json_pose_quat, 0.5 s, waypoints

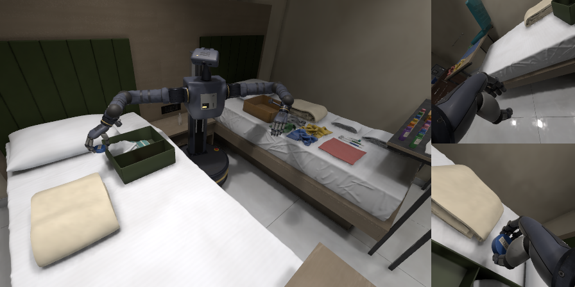R 353 -711 764, 2 -7 -100, 31 -95 7, 47, tips 15 14 124, 21 74 126, 4 78 125, -12 71 121, -28 72 109. L 530 290 801, 11 -13 -98, -62 76 -17, 40, tips 15 -19 124, 21 -75 125, 4 -74 125, -12 -75 121, -27 -77 109. Base. Camera 1386 -524 1437, -75 36 -56, 39 92 7
{"right": {"position": [0.353, -0.711, 0.764], "rotation": [0.036, 0.987, 0.157, 0.004], "gripper": 0.047, "thumb": [0.015, 0.014, 0.124], "index": [0.021, 0.074, 0.126], "middle": [0.004, 0.078, 0.125], "ring": [-0.012, 0.071, 0.121], "little": [-0.028, 0.072, 0.109]}, "left": {"position": [0.530, 0.290, 0.801], "rotation": [0.031, -0.335, 0.938, -0.082], "gripper": 0.040, "thumb": [0.015, -0.019, 0.124], "index": [0.021, -0.075, 0.125], "middle": [0.004, -0.074, 0.125], "ring": [-0.012, -0.075, 0.121], "little": [-0.027, -0.077, 0.109]}, "base": [0.000, 0.000, 0.000]}

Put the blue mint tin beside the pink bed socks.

{"right": {"position": [0.390, -0.581, 0.747], "rotation": [0.042, 0.987, 0.155, 0.006], "gripper": 0.032, "thumb": [0.015, 0.032, 0.121], "index": [0.020, 0.062, 0.123], "middle": [0.004, 0.073, 0.124], "ring": [-0.013, 0.069, 0.121]}, "left": {"position": [0.531, 0.290, 0.801], "index": [0.020, -0.075, 0.125], "middle": [0.004, -0.075, 0.125]}}
